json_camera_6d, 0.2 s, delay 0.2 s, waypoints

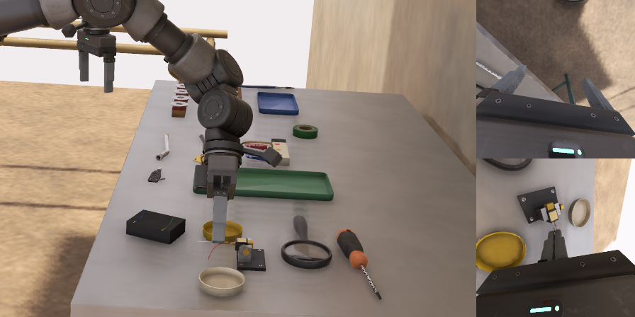R -32 125 1266, -5 96 -28, 5 -27 -96, 1. L -345 -186 1892, -7 94 32, -62 -29 73, 110. Camera 567, 6 -94 -32
{"right": {"position": [-0.032, 0.125, 1.266], "rotation": [0.998, 0.058, 0.032, 0.047, -0.273, -0.961], "gripper": 0.001}, "left": {"position": [-0.345, -0.186, 1.892], "rotation": [-0.782, 0.152, -0.605, -0.620, -0.292, 0.728], "gripper": 0.110}}

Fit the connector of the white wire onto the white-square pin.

{"right": {"position": [-0.026, 0.125, 1.266], "rotation": [0.998, 0.058, 0.035, 0.049, -0.273, -0.961], "gripper": 0.000}, "left": {"position": [-0.344, -0.187, 1.892], "rotation": [-0.782, 0.152, -0.605, -0.620, -0.291, 0.728], "gripper": 0.110}}
